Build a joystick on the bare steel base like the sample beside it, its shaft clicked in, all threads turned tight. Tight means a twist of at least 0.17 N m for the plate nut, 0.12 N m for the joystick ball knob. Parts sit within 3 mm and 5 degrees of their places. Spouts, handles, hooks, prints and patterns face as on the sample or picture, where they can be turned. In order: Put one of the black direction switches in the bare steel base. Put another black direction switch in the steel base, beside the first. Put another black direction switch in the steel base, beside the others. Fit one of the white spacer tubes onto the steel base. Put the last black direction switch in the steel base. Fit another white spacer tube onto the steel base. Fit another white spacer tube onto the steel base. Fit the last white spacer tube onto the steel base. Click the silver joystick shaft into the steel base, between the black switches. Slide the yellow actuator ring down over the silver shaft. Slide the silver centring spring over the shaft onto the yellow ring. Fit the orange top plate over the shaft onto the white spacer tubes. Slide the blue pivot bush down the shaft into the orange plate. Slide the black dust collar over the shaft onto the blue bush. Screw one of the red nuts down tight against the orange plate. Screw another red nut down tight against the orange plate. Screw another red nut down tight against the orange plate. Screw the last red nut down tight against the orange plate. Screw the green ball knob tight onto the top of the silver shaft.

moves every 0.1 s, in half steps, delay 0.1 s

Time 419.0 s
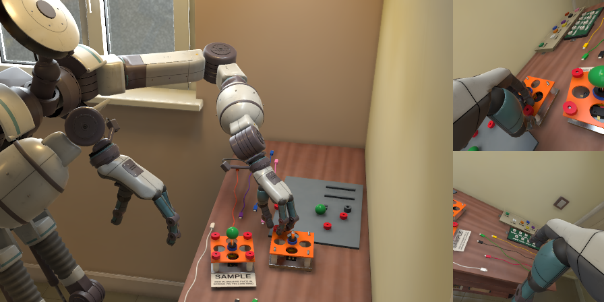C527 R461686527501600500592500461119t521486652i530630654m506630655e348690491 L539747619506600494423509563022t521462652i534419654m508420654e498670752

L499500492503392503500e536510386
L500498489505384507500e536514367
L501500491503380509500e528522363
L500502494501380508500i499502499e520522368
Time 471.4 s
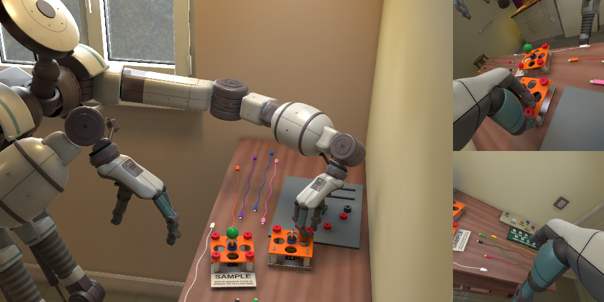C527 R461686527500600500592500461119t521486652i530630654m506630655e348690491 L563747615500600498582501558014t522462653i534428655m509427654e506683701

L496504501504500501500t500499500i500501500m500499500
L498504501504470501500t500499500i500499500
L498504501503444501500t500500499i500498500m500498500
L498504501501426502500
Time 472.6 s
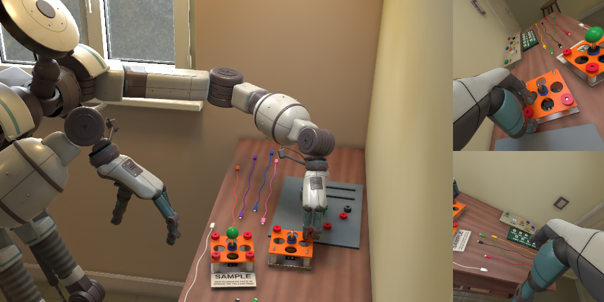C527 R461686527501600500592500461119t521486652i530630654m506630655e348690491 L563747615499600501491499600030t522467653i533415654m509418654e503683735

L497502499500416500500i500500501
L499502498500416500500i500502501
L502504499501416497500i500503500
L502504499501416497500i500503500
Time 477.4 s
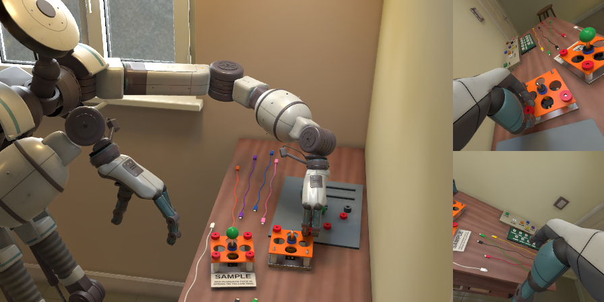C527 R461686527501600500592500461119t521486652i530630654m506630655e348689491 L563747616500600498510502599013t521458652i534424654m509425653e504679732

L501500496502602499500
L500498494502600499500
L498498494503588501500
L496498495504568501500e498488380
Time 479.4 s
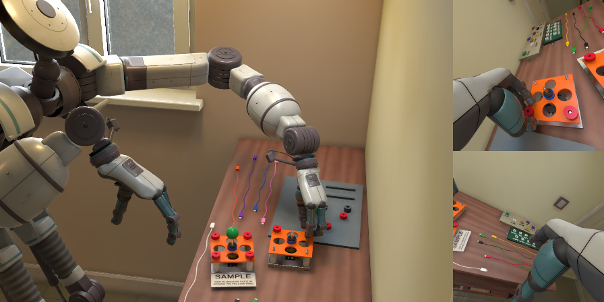C527 R461685527501600500592500461119t521486652i530630654m506630655e348689491 L562747616500600497463503593025t522465653i534418655m509419654e502667740

L497502499503442501500i499500500
L499500498502442499500
L499498498502436499500
L499500498501426497500
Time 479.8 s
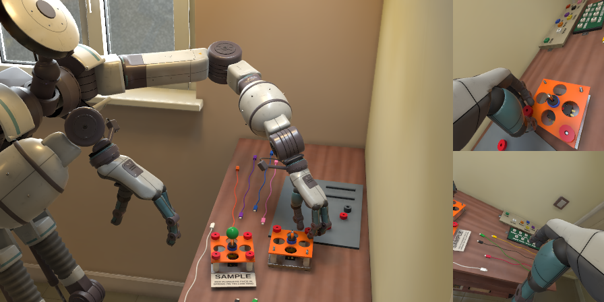C527 R461686527501600500592500461119t521486652i530630654m506630655e348690491 L561747615499600499430500571027t522466653i534418655m509418655e503664739

L499500496501418497500
L501500496501408497500e516504431
L501500496504394499500
L501500496504386499500e518506388
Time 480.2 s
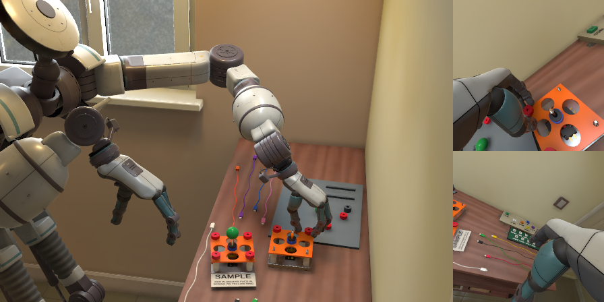C527 R461686527501600500592500461119t521486652i530630654m506630655e348690491 L561747615499600498403500524027t522466653i533418655m509418655e505665732

L500500494504384499500
L502498495504384499500e509518370
L503500497504384501500
L504500499504394501500e497520382
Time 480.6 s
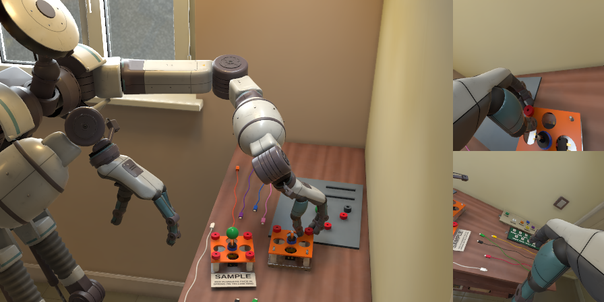C527 R461686527500600500592500461119t521486652i530630654m506630655e348690491 L561747614500600498415499448027t522466653i533418655m509418655e507668710

L502502499505408502500t499499500i500501500m500501500e492494393
L502498499504430501500t500498500e491472414
L500496500504452501500t500499500e491470438
L499500503503474501500t500498500i500501500m500502500
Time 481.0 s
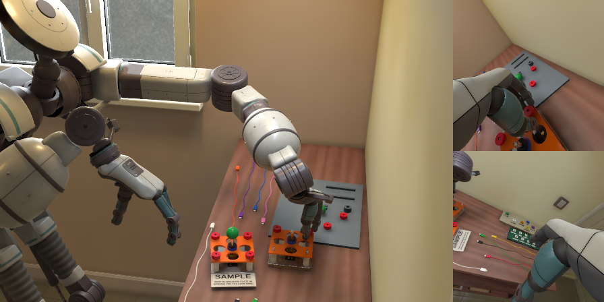C527 R461686527500600500592500461119t521486652i530630654m506630655e348689491 L562748614499600500463499407026t521465653i533419655m509419655e506667690

L501498502502488499500t499500500m500501500
hold
hold
hold
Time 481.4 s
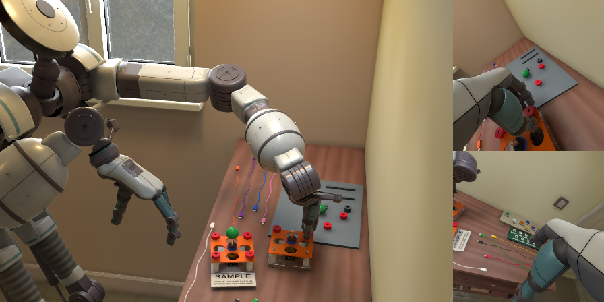C527 R461686527501600500592500461119t521486652i530630654m506630655e348690491 L562748614499600501475501403023t521464653i533420655m509420655e506666686

L499500498500514500500t500498500i500503500m500503500
L497500499500530500500t500495500i500505500m500505500e503482522
L497500499500552500500m500505500
L496500501498570501500t500496500i500500499m500501500
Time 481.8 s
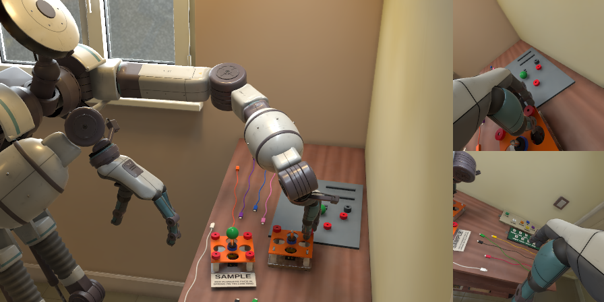C527 R461686527501600500592500461119t521486652i530630654m506630655e348690491 L562748614500600501466501406020t521463653i533421655m509422655e506665687

L496500501498592501500t501495498i500504498m500503498e506468591
L496500501498606501500t502487496i499508498m500507497e503462605
L497500503498614501500t502481493i498512496m500510495
L499498503498614501500t502478492i498514496m500512495e492478623
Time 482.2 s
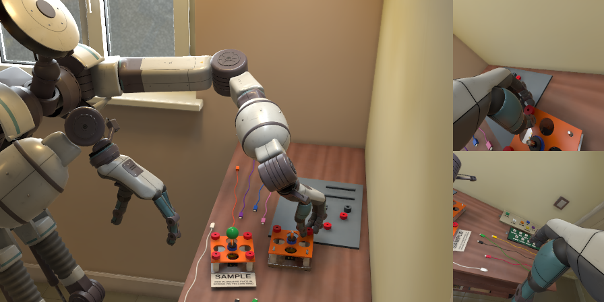C527 R461686527501600500592500461119t521486652i530630654m506630655e348690491 L561748615500600501419501442016t521459653i534422654m509423654e507658703

L499500503498616501500
L499498503498612501500t503478492i498514496m499512495e484496612
L499498503496600501500e484498588
L501498502497586503500t504480493e486484558
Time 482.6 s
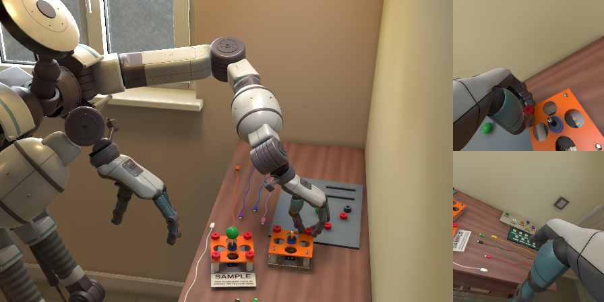C527 R461686527501600500592500461119t521486652i530630654m506630655e348690491 L561748615501600501402501517013t520457652i535423654m509424654e505656726

L500498500497578503500m500510496e489482540
L500498500497568503500t504482494
L500498500497558503500i497512496m500509496
L500500500499552503500t503483494
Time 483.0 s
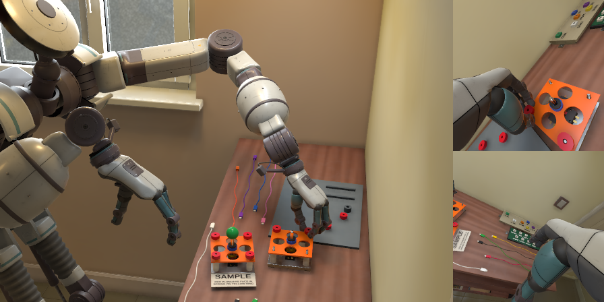C527 R461686527501600500592500461119t521486652i530630654m506630655e348689491 L561748616500600500426500567013t521457652i534423655m508425654e503653735

L500498500498552501500t503484495i498511497m500508497
L499500498499554503500m500507497
L499500498499554503500e503576508
L499500498501556502500t503485495e503596501
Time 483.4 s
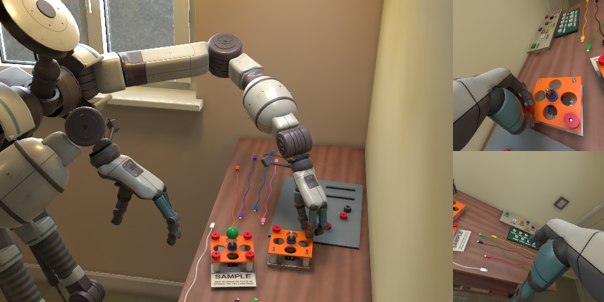C527 R461686527501600500592500461119t521486652i530630654m506630655e348689491 L562748616500600499456501590013t521458652i534423655m508425654e503658738

L500500500499558503500i498509497e501600491
L500500500501564502500m500506498
L500500500501570502500t504486496
L499500498500576500500i498509497
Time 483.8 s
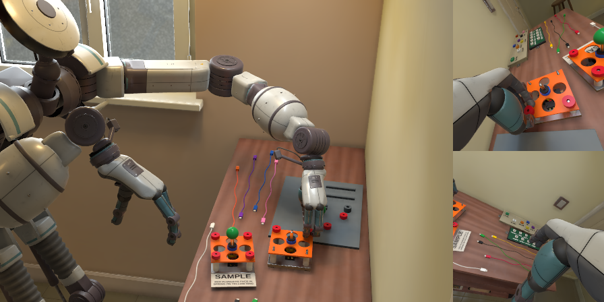C527 R461686527501600500592500461119t521486652i530630654m506630655e348689491 L562747616499600498494502600013t520458652i534423655m508425654e503676736

L501502497500588500500
L501500497503600501500e514516370
L501500496503602501500
L499500496503592501500
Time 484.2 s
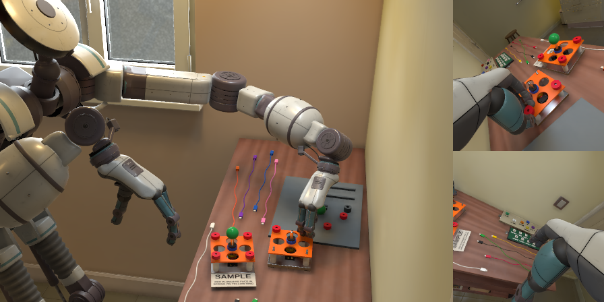C527 R461686527500600500592500461119t521486652i530630654m506630655e348689491 L563747616499600497552503586013t521459652i534423655m508426654e506683718

L499500496503574501500m500504498
L497500499504552499500t502487496i498508497e499486405
L497500499504522499500t501493498i499504499m500502499
L498500501504492499500t500499500i500499500m500499500
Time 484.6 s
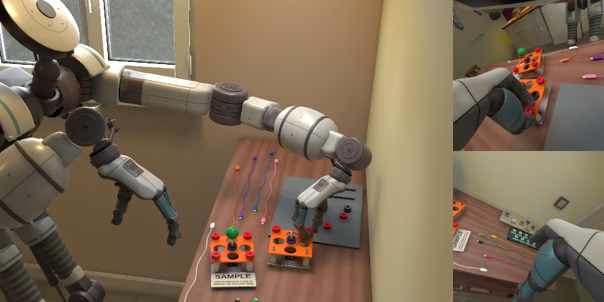C527 R461686527500600500592500461119t521486652i530630654m506630655e348690491 L563748615497600497588504548014t522460653i534424654m508427654e506682694

L499498504499462504500t500499500
L501496508494438513500t500499500i500499500m500498500
L501496510489416512500t501499499i500499500e498520640
L501498510494402506500t501500499i500498500m500498500e489508667
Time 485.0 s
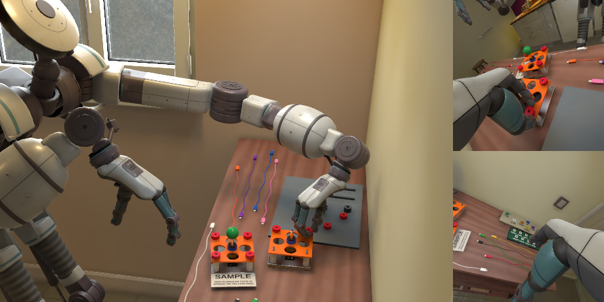C527 R461686527501600500592500461119t521486652i530630654m506630655e348690491 L563747615495600496577507564017t521462653i534423654m508426654e506684702

L496496508498400501500t501504499i500495500m500495500e483492663
L493498505499408498500t500505500i500495500m500494500e482472631
L494500500503416497500i500497500m501494500e484452599
L496500499504424499500m501497501
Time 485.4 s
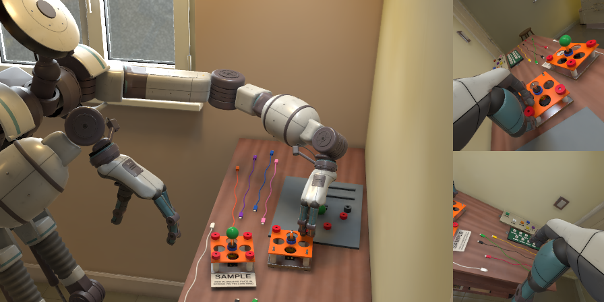C527 R461686528501600500592499461119t521486652i530630654m506630655e348690491 L563747616497600492522509597025t521464652i534418654m508421654e504682731

L496504499504434501500t500500501i500501500e492442543
L497504499504440501500e497422520
L497500499506444500500e501396496
L497500499506446500500
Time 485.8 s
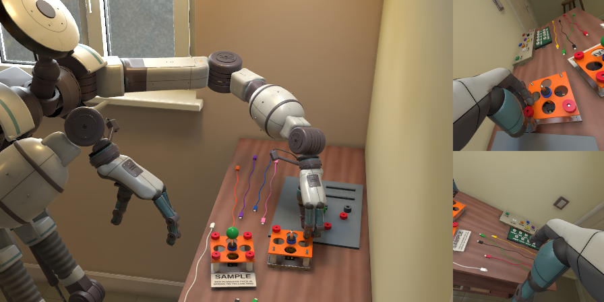C527 R461686527501600500592500461119t521486652i530630654m506630655e348690491 L562747616499600496475504597028t521466653i534418655m509417655e503670739

L497498499504446499500e500420481
L497504499502448499500
L500502500502448499500
L498504501503448501500
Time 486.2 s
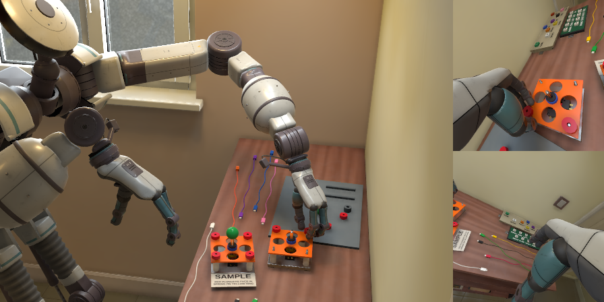C527 R461686527501600500592500461119t521486652i530630654m506630655e348689491 L561747615499600499442501581028t521466653i534418655m509417655e503654736

L497502499502440499500
L499500498501430497500e507492466
L498500494501424497500t501500500
L497500492502410499500t504500500e513496430
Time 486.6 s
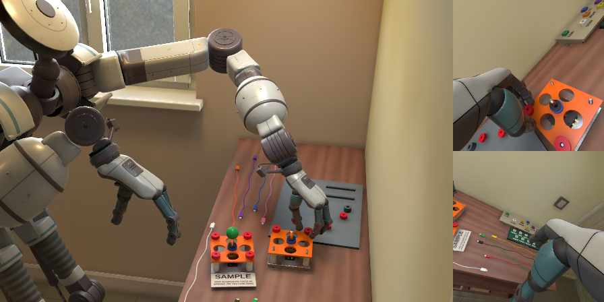C527 R461686527501600500592500461119t521486652i530630654m506630655e348689491 L561748616499600499414500551028t518466653i534418655m509417655e503651732

L496500489502396499500t507499500e515498404
L495500487502386499500t511500500e514500383
L497498484502384499500t513500501e511510373
L499502490504382499500t505501500e506524373
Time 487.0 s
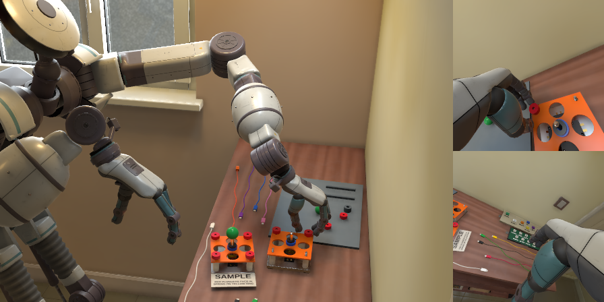C527 R461685528501600500592499461119t521486652i530630654m506630655e348689491 L561748616499600499401499486027t519465653i534418655m509417655e506651717

L501500496504384501500t499500500e501534377
L502502499504394501500t497500500
L502500499504408501500i500501500m500502500
L500504500503430501500t499497499m500502499e495534430
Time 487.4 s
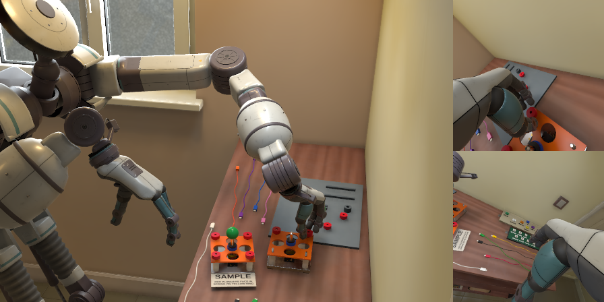C527 R461686527501600500592500461119t521486652i530630654m506630655e348689491 L562748614500600500440499420029t522467653i534418655m509417655e506657694

L500504500503452501500t501490498i499504499m499505498
L501502502503474501500t502484496i499507498m499506497
Lt503483496i499507498m499506498
Lm500504499
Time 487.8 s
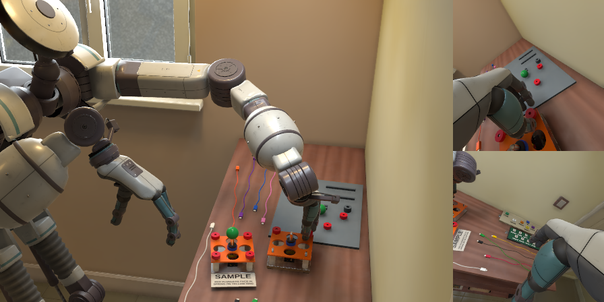C527 R461686527501600500592500461119t521486652i530630654m506630655e348690491 L562748614500600501473501404023t519465653i533422654m509422653e505662684

L502502506t503489498
Lt502495499i500499500m500498501
Lt502496500i500499501
L501502502499504503500t503490497i500501500m500500501
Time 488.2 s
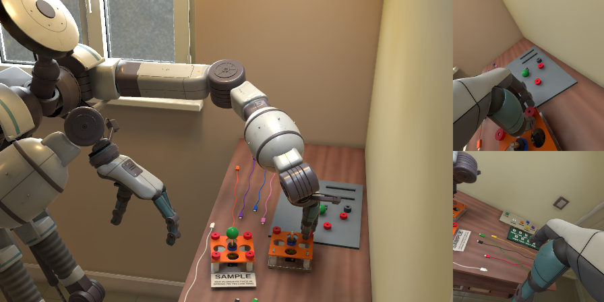C527 R461686527501600500592500461119t521486652i530630654m506630655e348690491 L562748614500600502474501403017t519463652i533424653m509426652e505662684

L501500496499516503500t504477493i499508498m500507498
L499498492498536501500t506465486i498514495m500513494
L498498494500558500500i498515495e504470543
L497498499498578501500t506469488i497519494m499511495
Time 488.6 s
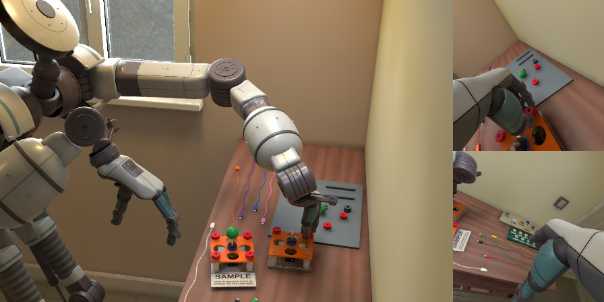C527 R461686527501600500592500461119t521486652i530630654m506630655e348690491 L561748613499600501463501407012t519458651i533423654m509428652e505661686

L496498501499598503500e506458589
L497498503499610503500t506473489m499509497
L498500505499616503500t505476491i498518494m500506498e498470621
L498500505497616503500t505480493i498516495m501503499
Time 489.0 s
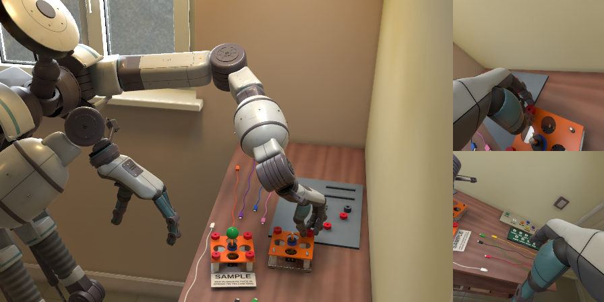C527 R461686527501600500592500461119t521486652i530630654m506630655e348690491 L561748613500600502415501447009t519455651i533421655m508431651e507654702

L498500505497616503500t504483495i498515496m501501500e489492620
L497500503496610501500t504487496i497513496m500501500e486496606
L496500501496598501500t503489497m500501500
L496502501497586503500t503492497i498512496m501500500e488492557
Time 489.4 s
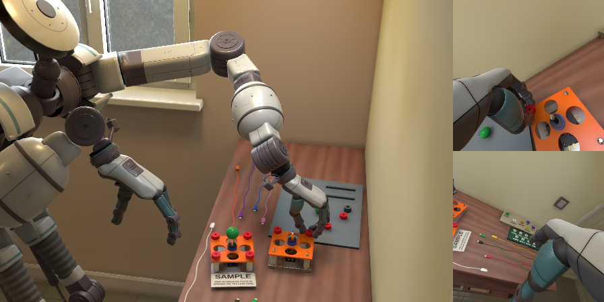C527 R461686527501600500592500461119t521486652i530630654m506630655e348690491 L561748614501600501403500522010t520455652i534420655m509430652e505651724

L496502499499574503500t502494498m500499500e490484533
L496502499499564503500
L496502499499556503500t503490497i497516495m500501500
L498502501499552503500t504487496i497516495m500502500
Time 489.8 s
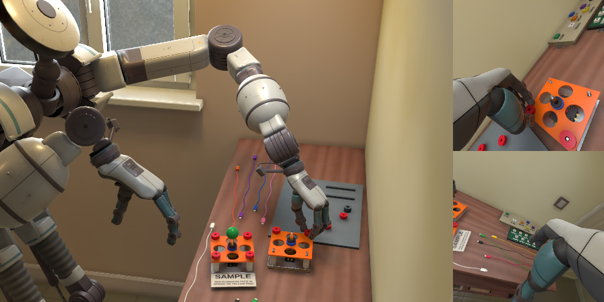C527 R461686527501600500592500461119t521486652i530630654m506630655e348690491 L561748614501600500427501569011t520456652i534421655m508429652e503649732

L497502499499552503500t504486496i497517495
L497502499499552503500t504485496i497518495m500502500e503574520
L497502499499554504500i498517495e504602518
L497504499499554504500t504486496i498513496m501501500e503608508
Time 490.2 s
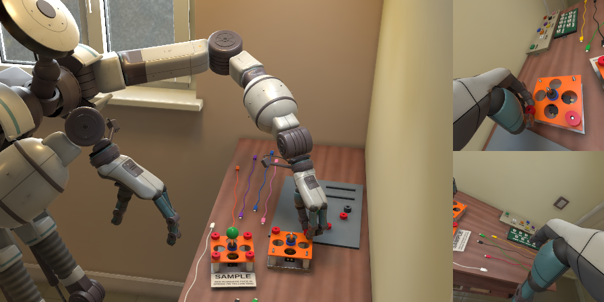C527 R461686527501600500592500461119t521486652i530630654m506630655e348690491 L562747614501600499457501590010t519457652i534422655m508430652e503656736

L496504499499556504500t504489496i498512496m501499500e502600493
L496504499499564503500t504491498i498511497m501498501e502592474
L498504501499574503500t504493498i498510497m500497501
L500504500501584504500t504494498i498510497
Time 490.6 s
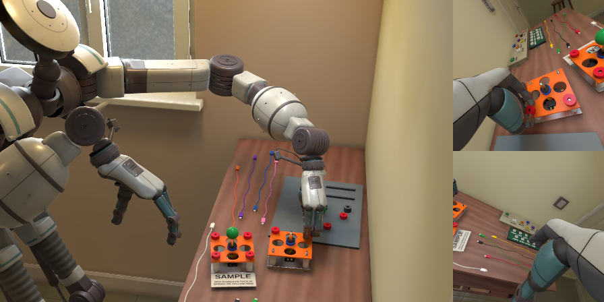C527 R461686527501600500592500461119t521486652i530630654m506630655e348690491 L562747614500600499495501600011t519457652i534422655m509430652e504676735

L499504498501592504500t504494499i498510497
L499504498501600502500i498511497e515514368
L499504498501598502500t504492498i498514496m501500500
L497502499503590501500i498513496
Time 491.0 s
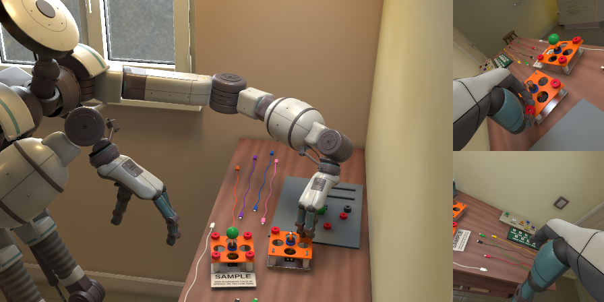C527 R461686527500600500592500461119t521486652i530630654m506630655e348689491 L563747614499600498554502584012t520457652i534422655m508428653e506683716

L497502499503570501500i498511497
L498502501504550501500t503493498i498509497
L499502504504518501500t501496499i499504499
L499502504504490501500t500499500i501500500e500496513
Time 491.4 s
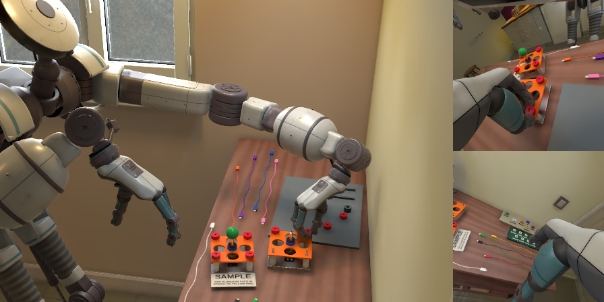C527 R461686527500600500592500461119t521486652i530630654m506630655e348690491 L563748613498600497588503547012t520458653i534422655m509428653e506683693

L501500508498458507500t500499500i500499500m500499500
L502498512490434514500t501501500i500499500m500499500e503518607
L502498512488414513500i500498500m500498500e497522649
L498496511491402505500t502502500i500498500m500498500e489510673
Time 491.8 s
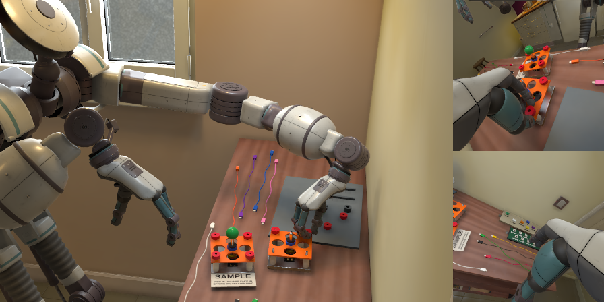C527 R461686527501600500592500461119t521486652i530630654m506630655e348690491 L563748614495600496575507565015t518460653i534421655m509427653e506684701

L494496506496402501500t501505500i500495500m500495500e480498662
L492496503497410499500i499496499m500494500e482472629
L494500500500416500500t501504500m499495499e485454596
L496500499502424499500i499501499m499496500
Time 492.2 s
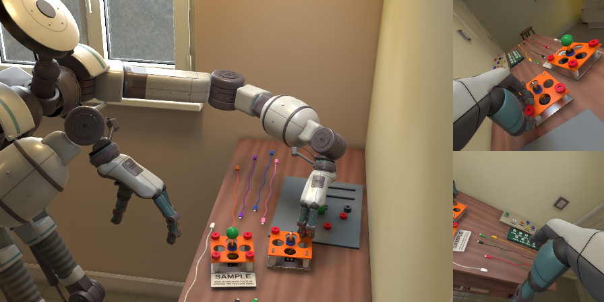C527 R461685528501600500592499461119t521486652i530630654m506630655e348690491 L562747615497600492521508597025t520464653i534417655m509420654e504683730

L495500498504434501500i500502500m500499500
L495502498504440501500t501501500m500501501
L496500495504442501500e499442509
L497500497504444501500e501436497
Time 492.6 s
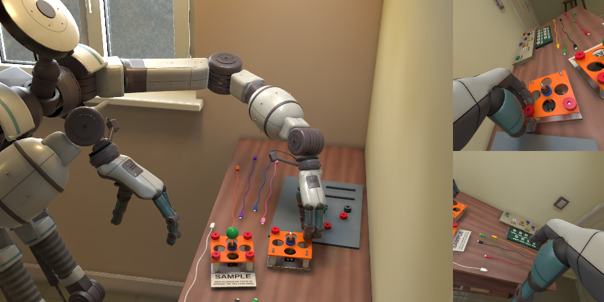C527 R461686527501600500592500461119t521486652i530630654m506630655e348690491 L561747615500600496474504597027t521465653i534417654m509417654e503672739

L497500497503444501500e502438489
L497502497503444501500
L497502497503444501500
L497504499503440501500e505484477
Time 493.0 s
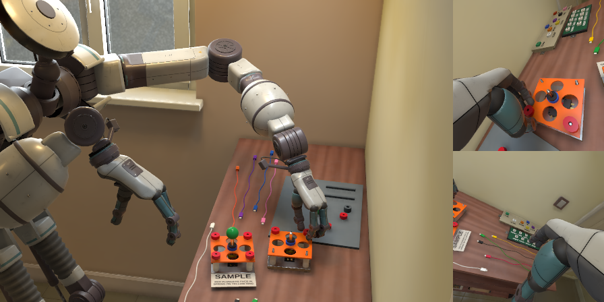C527 R461686527501600500592500461119t521486652i530630654m506630655e348690491 L560748614499600499439501579027t521466653i534418654m509418654e503661738

L497504499502432499500
L499504498502424499500
L498504494502414499500t501500501e514502438
L500504494504400499500
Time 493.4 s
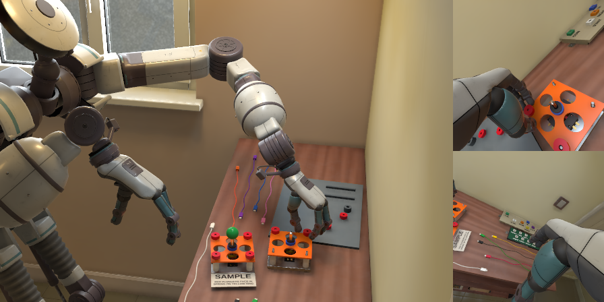C527 R461686527501600500592500461119t521486652i530630654m506630655e348689491 L560748614499600499410499544027t520466653i534418654m509418654e504659733

L499504492504390499500e517502390
L499502490504384499500e514510376
L499500492504384499500e508514372
L500502494504384501500e503528370
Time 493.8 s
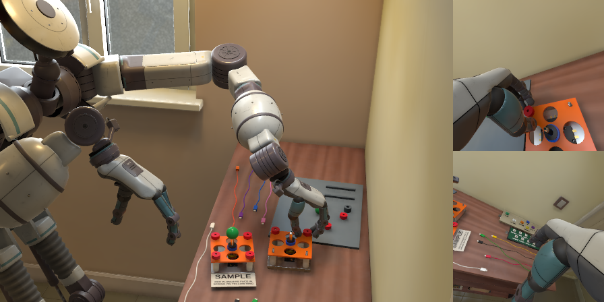C527 R461686527501600500592500461119t521486652i530630654m506630655e348690491 L561748613499600499404499473029t520467654i534418654m509418655e507660715

L502500495504390501500t504497499
L502502495504402501500
L505502496504420501500t509494500e490524412
L505502496503440501500t508492499i499502499m500502499e491502431
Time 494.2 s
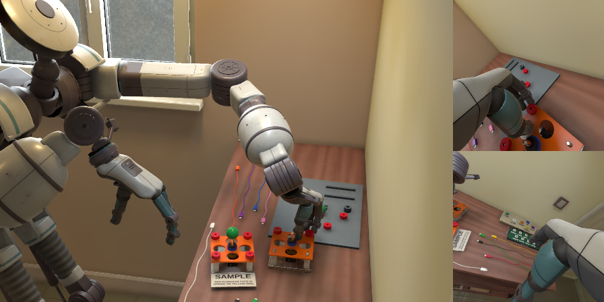C527 R461686527501600500592499461119t521486652i530630654m506630655e348690491 L560748613499600500447500415030t513468653i534418654m509418655e507667693

L503502497502462499500t509488498i499504499m500504498e492490452
L504502499t510483497i499507499m500507498
Lt509484497
L503504503501498502500t507489498
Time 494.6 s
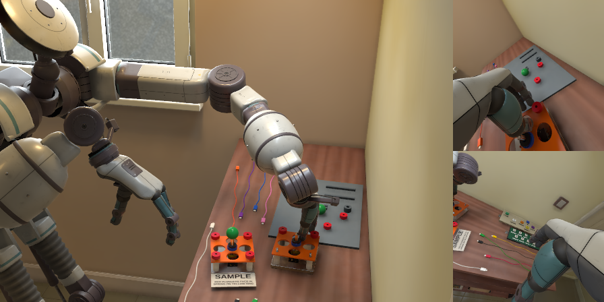C527 R461685527501600500592499461119t521486652i530630654m506630655e348689491 L561748612499600501473501404018t515460651i533421654m509422653e505666684

Lt500512503i501496501m500496502
Lt500515504
Lt500521504i501492501m500492502
L499502498t500521502i500492500m500492500
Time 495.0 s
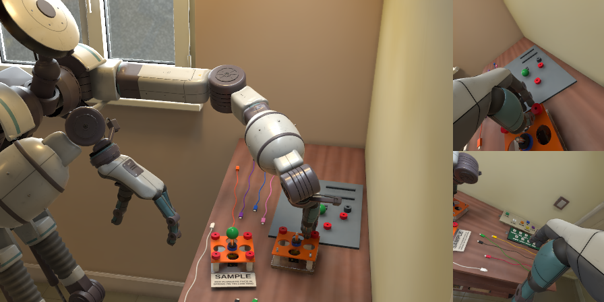C527 R461686527501600500592500461119t521486652i530630654m506630655e348689491 L561749613499600502474501403015t521457652i534421654m509422654e505666684

Lt500519501i500494500
Lt500515500
Lt500503500
Lt500499500
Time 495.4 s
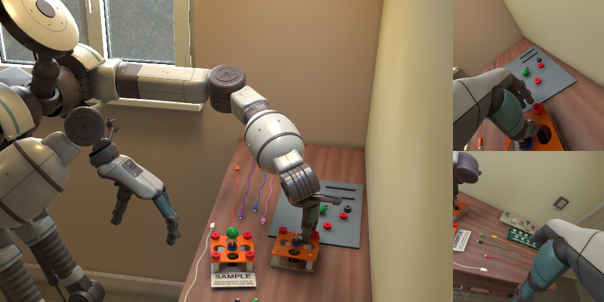C527 R461686527501600500592500461119t521486652i530630654m506630655e348689491 L561748613499600502474501403042t521477653i534414654m509414654e505666684

L499502498t500497500
L501502497t500496500
L503502497t500495500
L508500497t500495500
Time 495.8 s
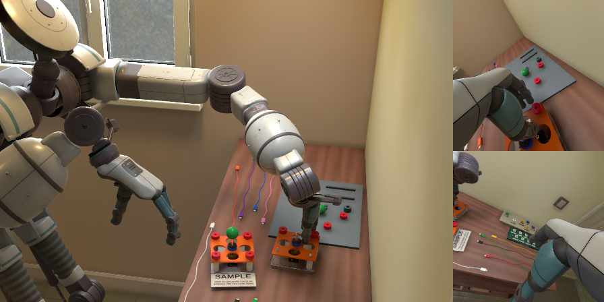C527 R461686527501600500592500461119t521486652i530630654m506630655e348689491 L561748613499600501474501403041t521476653i534414654m509414654e505666683

L511498496497502499500t501495500
L514498493
L516496492500500500500t500499500
L514498491t500499500
